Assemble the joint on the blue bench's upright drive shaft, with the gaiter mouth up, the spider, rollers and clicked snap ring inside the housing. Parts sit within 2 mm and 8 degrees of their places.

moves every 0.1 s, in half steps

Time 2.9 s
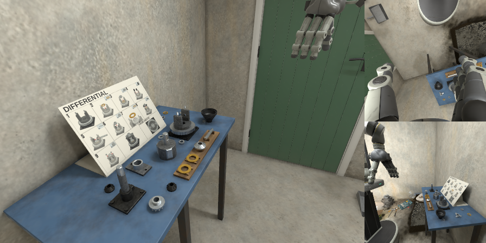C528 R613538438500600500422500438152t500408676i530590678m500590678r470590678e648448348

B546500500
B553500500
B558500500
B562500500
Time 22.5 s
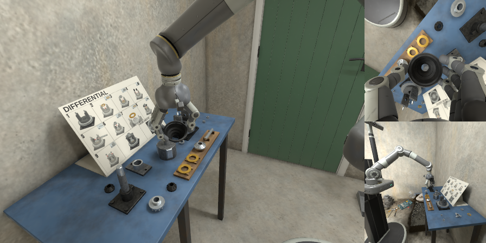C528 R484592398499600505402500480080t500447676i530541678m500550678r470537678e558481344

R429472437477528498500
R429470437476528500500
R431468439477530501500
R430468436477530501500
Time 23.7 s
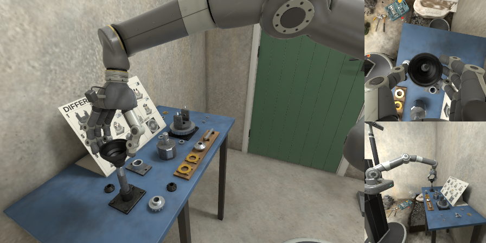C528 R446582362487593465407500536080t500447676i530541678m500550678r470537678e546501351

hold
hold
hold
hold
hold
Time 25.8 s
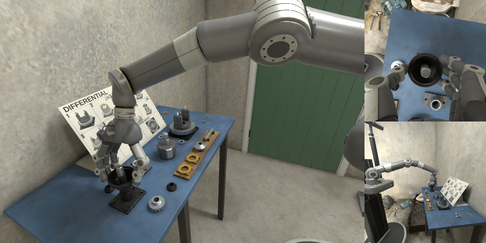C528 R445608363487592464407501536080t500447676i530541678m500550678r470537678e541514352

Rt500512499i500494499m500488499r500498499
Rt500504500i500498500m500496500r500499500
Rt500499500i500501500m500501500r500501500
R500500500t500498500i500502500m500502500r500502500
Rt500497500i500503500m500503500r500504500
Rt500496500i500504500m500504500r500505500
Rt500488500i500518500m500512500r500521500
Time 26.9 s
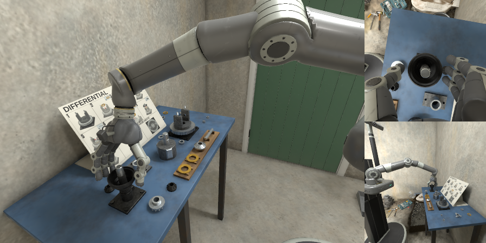C528 R445608363487592464407501536100t500437676i530560678m500561678r470560678e541514352

Rt500501500
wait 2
R500474500
R502452501t500504500i500496500m500497500r500495500
R504450508501504498500t500512500i500488500m500489500r500488500
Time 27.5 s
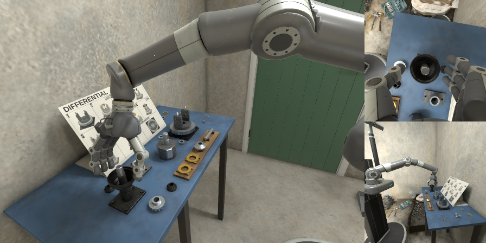C528 R445601363486592464407500537098t500438676i530558678m500559678r470558678e542511352

R508462520504508498500i500488500r500488500
R518472544507512497500t500510500i500488500m500489500r500488500
R533480568508514496500i500489500m500488500r500490500
R544486583509514494500t500507500i500495500m500495500r500495500e512470504
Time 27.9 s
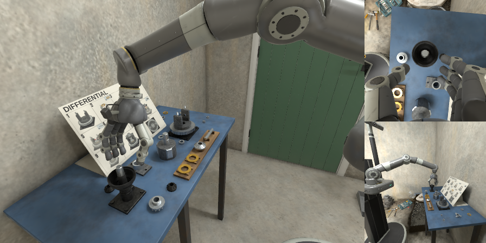C528 R450596375486594470411501546073t500449676i530544678m500545679r470544678e545504352

R550492589509514494500t500504500i500495500m500495500r500495500e511474505
R553494584508514496500t500505500m500496500
R559492583508514496500t500505500
R563490581509512494500t500504499i500498500m500498499r500498500
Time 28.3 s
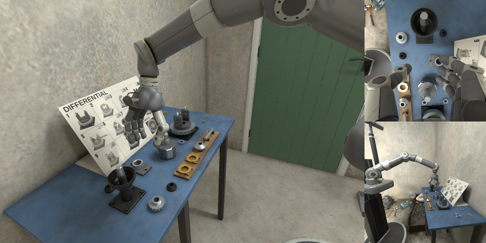C528 R463594394486596478417500555063t500455676i530541678m500541679r470541678e548497354

R564490580509512494500t500516497i500491499m500492498r500491499
R566488576507512493500t500504500i500498500m500498500r500498500e515474506
R570486574507512493500t500499500i500502500m500501500r500502500e514476505
R571484570507512493500t500495501e517474507
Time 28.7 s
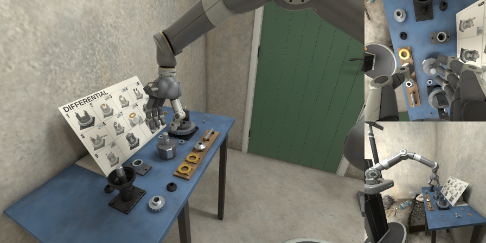C528 R478591411488598485422500563056t500460675i530539678m500539678r470538678e552490356

R572484568507512493500e517476510
R572482568507512493500i500501500e516478509
R575482568507514493500e515478510
R576482566507514493500e515480513
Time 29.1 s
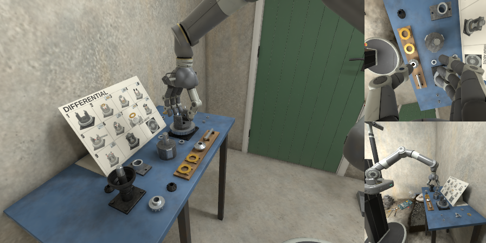C528 R495588426491599491429500571059t500458676i530540678m500540678r470540678e556484359

R576484566505512493500e514484515
R573486569505512493500
R572490571506512492500
R570494574507512493500
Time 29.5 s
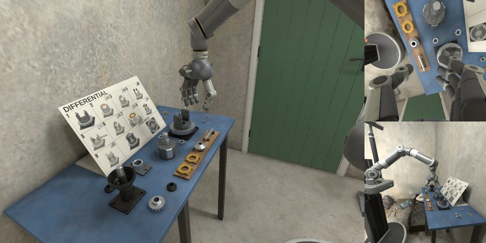C528 R511585442495600496436500577059t500458676i530540678m500540678r470540678e559481363

R566500573507512493500e501508530
R558508573505510493500e495518535
R549512569503508495500e495518541
R540514558e497516535
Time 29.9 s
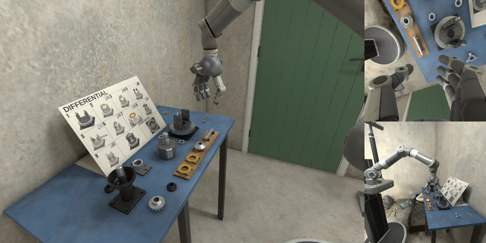C528 R524587458499600499442500581059t500458676i530540678m500540678r470540678e559483371

R529512542501502498500e498514528
R514506522501502498500e500508514
R504502505
hold
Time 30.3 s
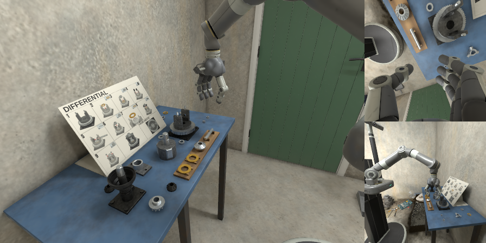C528 R526588462500600499443500582059t500458676i530540678m500540678r470540678e559486375

hold
hold
B507500500
B519500500
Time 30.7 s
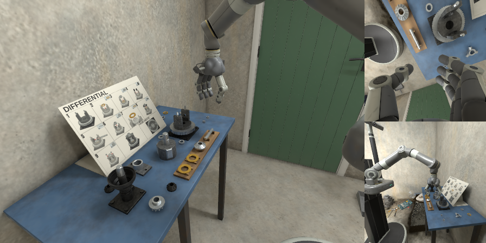C528 R525587463500600500443500582059t500458676i530540678m500540678r470540678e558485376

B532500500
B543500501
B552500501
B558500501
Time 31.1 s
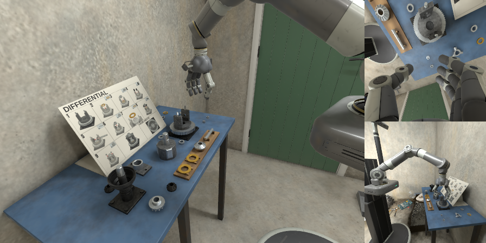C528 R512588480500600500443500582059t500458676i530540678m500540678r470540678e547485390

B560500501
B559500501
B556500501
B550500501
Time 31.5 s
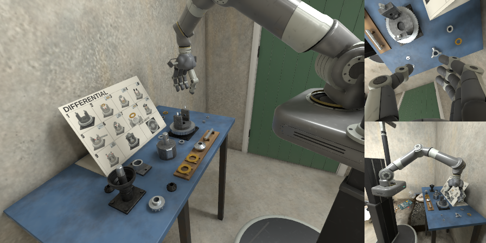C528 R496588500500600500442500582059t500458676i530540678m500540678r470540678e530485411

B540500500
B529500500
B516500500
hold
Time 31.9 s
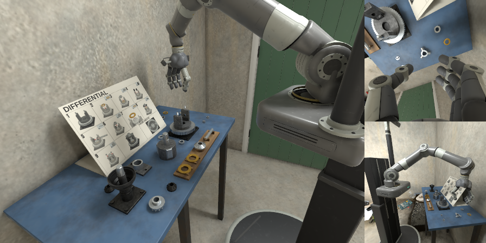C528 R489588508500600499442501582059t500458676i530540678m500540678r470541678e522485421

hold
hold
hold
hold
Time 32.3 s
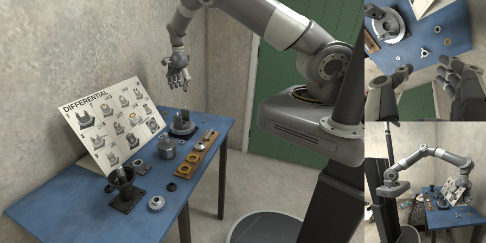C528 R489588508500600500442500582059t500458676i530540678m500540678r470541678e522485421

hold
R500502500
R500512503
R500534503
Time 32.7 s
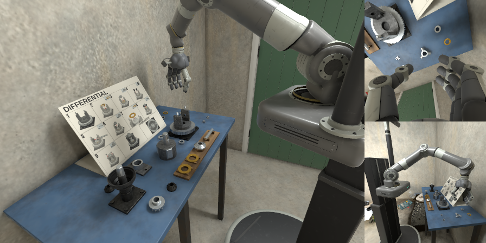C528 R489590508500600500442500582059t500458676i530540678m500540678r470541678e522486421

R500556503
R499574502500502500500
R500584503
R500582503e479544509
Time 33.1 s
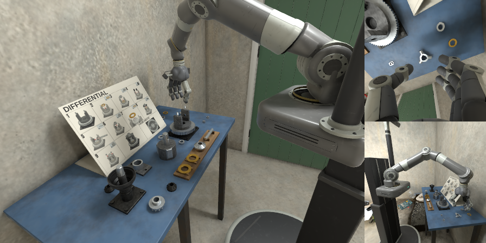C528 R489607509500600499443501582059t500458676i530540678m500540678r470541678e518493425

R500572503
R499556502
R502542501
R502522501
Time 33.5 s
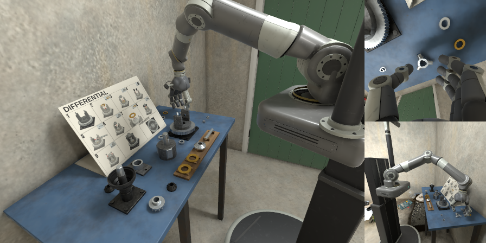C528 R489619509500600499443501582059t500458676i530540678m500540678r470541678e515501427

hold
hold
hold
hold
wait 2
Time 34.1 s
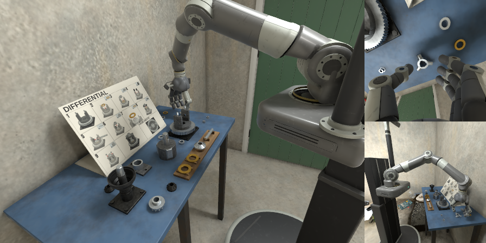C528 R489619509500600500443500582059t500458676i530540678m500540678r470541678e515501427

R502518501
R502534501
R500536500
R500528500
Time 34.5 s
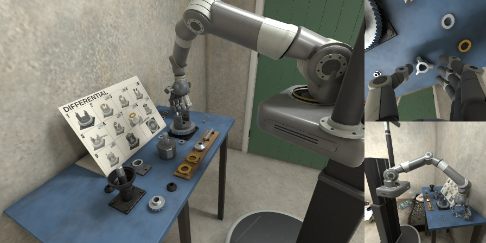C528 R489625509500600499443500582059t500458676i530540678m500540678r470541678e514504429

R503522500503500500500
R500516500
R498508499
R500502500
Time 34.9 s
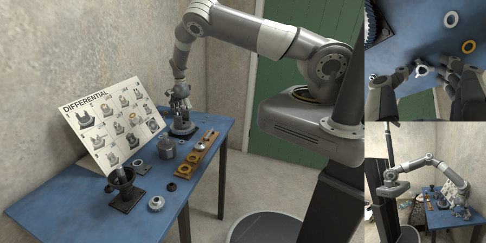C528 R489628509500600501443500582059t500458676i530540678m500540678r470541678e513506429

hold
Rt500504500i500496500m500496500r500496500
Rt500511500i500488500m500488500r500488500
Rt500507500i500493500m500493500r500493500
Rt500506499i500497500m500498500r500497500
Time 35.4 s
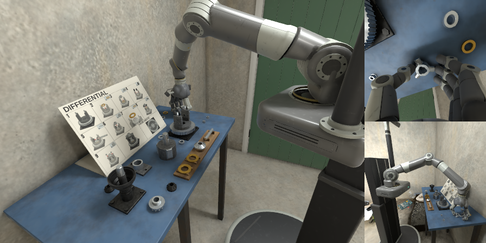C528 R489628509500600501443500582045t500464676i530532678m500533678r470533678e513506429

Rt500514497i500495499m500494499r500495499
Rt500522493i500490497m500489497r500490497
Rt500522493i500489497m500487497r500489497
Rt500520493i500490498m500482496r500490498
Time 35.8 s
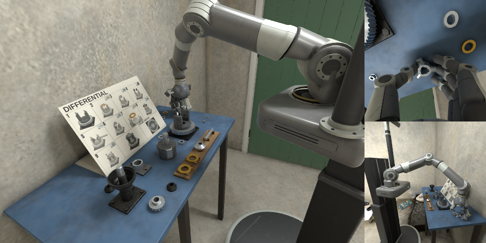C528 R489628509500600501443500582041t500472674i530525676m500537678r470525676e513506429

Rt500517494m500478495
Rt500516495i500495499m500475494r500495499
Rt500514496i500498500m500479496r500498500
R500498500t500510498i500501501m500482497r500501501
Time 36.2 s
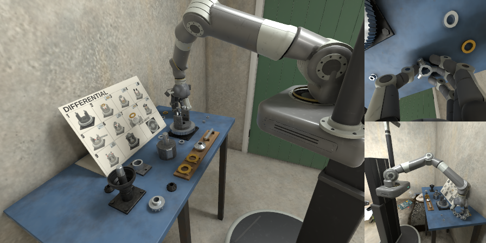C528 R489628509500600501443499582041t500474674i530518675m500538679r470518675e513506429

R500480500t500507499i500504502m500483497r500504502
R498456499500498500500t500503500i500505502m500485498r500505502e505478489
R490432486500492500500t500502500i500505502m500487498r500506502e507462476
R481420472498486499500t500501500i500505501m500488498r500505501e512452467
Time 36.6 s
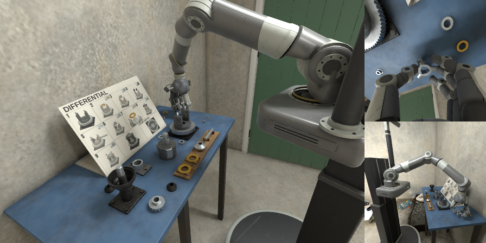C528 R488619508500600501441499581042t500471676i530523677m500537679r470523677e514501426

R468420455500482500500t500501500i500504501m500490498r500504501e511450457
R458430438500480500500i500503500m500491498
R454444423498480499500t500502499i500502500m500492498r500502500
R453456417498480499500t500502499i500502500r500502500
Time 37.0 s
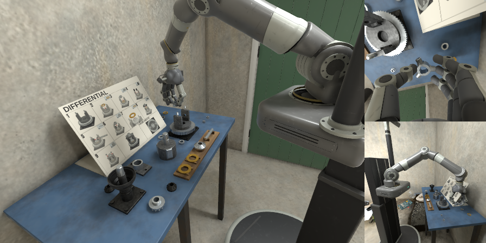C528 R480604495500600501430499571043t500468676i530527677m500535679r470527678e517490415

R456464414500480497500t500502499
R456470410500480500500t500505498i500500501m500491498r500499500e507476436
R458476404500482500500t500509498i500497500m500490498r500497500
R461480403498482499500t500515496i500494499m500487497r500495499
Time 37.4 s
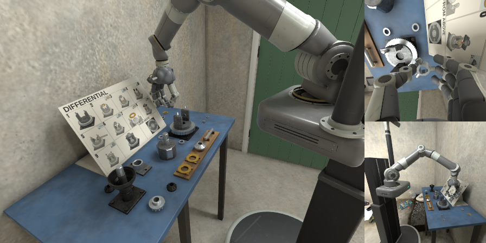C528 R470597474500600501420499560043t500468676i530527678m500534679r470527677e519484400

R464484403498480499500t500517495i500494498m500486497r500494499
R468488401500480500500t500513496i500497499m500488497r500497499
R469488399500482500500t500508498e515486444
R472488399498482499500t500504499i500502501m500488498r500502501e514490446
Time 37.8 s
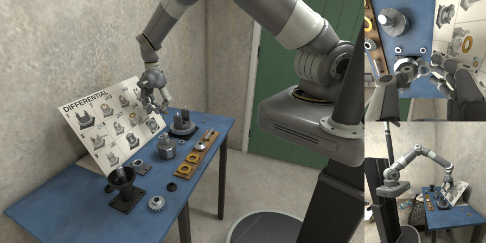C528 R462594452500600501412499547042t500471675i530522677m500536679r470522676e523479388

R473490400498482499500t500503500i500503501m500489498r500503501e517490448
R475490398500482500500t500502500i500504501m500490498r500504501
R477492398500482500500
R480492397498482499500t500502499r500503500
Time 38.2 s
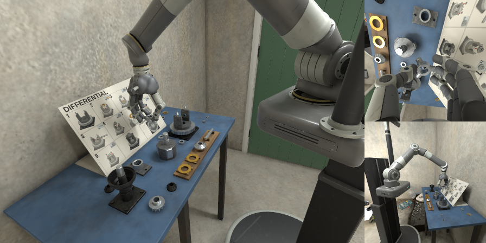C528 R457592429500600501406499534043t500469677i530526678m500535679r470526677e527477377

R480492397498482499500i500502500m500492498
R480490397500482500500e518498454
R480490397500482500500m500493499e518502454
R481492396499484502500t500506498i500499500m500491498r500499500e516502460
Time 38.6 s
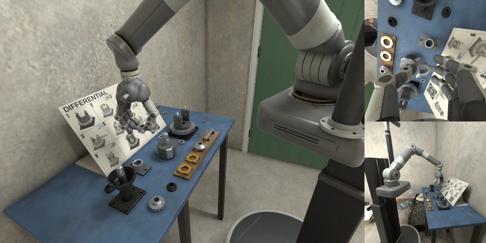C528 R452591406500600501402500520043t500467676i530527678m500534679r470528677e531476367

R480492397497484500500t500510498i500497500m500489498r500497500
R480490397498484499500t500514496i500495499m500487497r500495499
R480490397500484500500
R480492397500484500500t500509497i500499499m500489497r500499499
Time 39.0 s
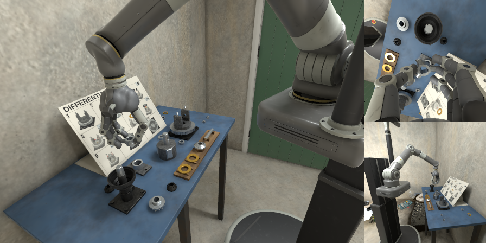C528 R447589383500600501400500508042t500470676i530523677m500535679r470524677e534477359

R482496406500484500500t500506498i500501500m500490497r500501500
R481502417500486500500t500504499i500503501m500490498r500503501e499522467
R485514442499490502500t500503499m500491498r500503501
R490522463499494502500t500503500
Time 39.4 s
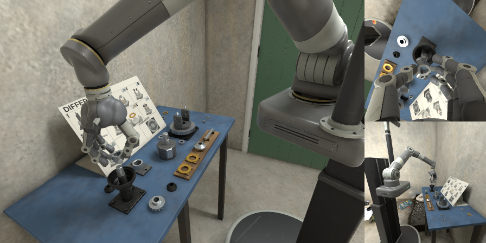C528 R443590364500600501400500497043t500469676i530525677m500535679r470525677e534482353

R496514485
Rt500504499m500489498
Rm500491499
Rt500504499i500501500m500492499
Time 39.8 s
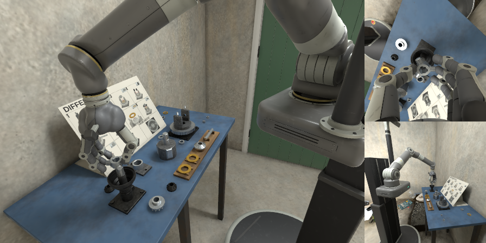C528 R443592362499600501400499497043t500468676i530526678m500534679r470526677e533483352

Rr500501500
Rt500503499i500502500m500493498
hold
hold
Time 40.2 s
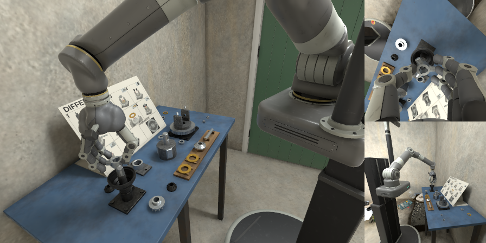C528 R443592362499600501400499497043t500467676i530527678m500534679r470527677e533483352

Rt500507498i500499500m500491498r500499500
Rt500510498i500497500m500490498r500497500
R500500500t500515496i500494499m500487497r500495499
R503504500t500514496
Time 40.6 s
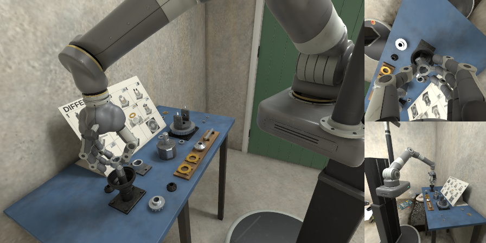C528 R443592362499600501400499497042t500469676i530525678m500534679r470525677e533483352

R504506501500502497500t500510497i500499499m500489497r500499499
R504510501t500506498i500502500m500489497r500502500
R502514501t500504499i500503501m500490498r500503501
R500514500t500503499i500503501m500490498r500503501
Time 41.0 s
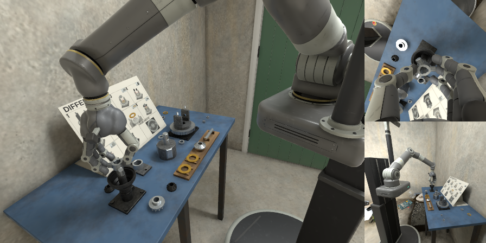C528 R444594362501600501400501497042t500469676i530524677m500535679r470524677e533484352

R499516502t500503500m500491499
R499516502i500502500r500502500
R500516500t500504499
R502518501m500493498
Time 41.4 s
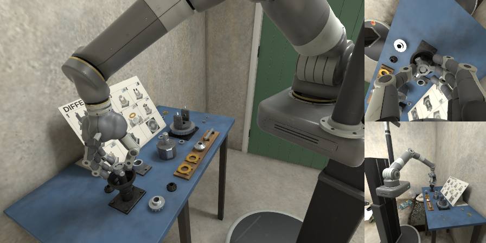C528 R443598362501600501400501498043t500467677i530526678m500534679r470527677e531486352

R502520501t500504499
R502512501t500505499m500492498
Rt500507498i500499500m500491498r500499500
Rt500511498i500497500m500489498r500497500
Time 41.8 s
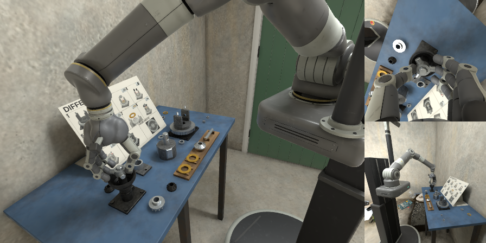C528 R443601362500600501400501498042t500468676i530527678m500534679r470527677e531487351

Rt500511497i500497499
R500502500t500508498m500492499r500498500
Rt500502499i500501500m500497499r500501500
Rt500498500i500503501m500500499r500503500
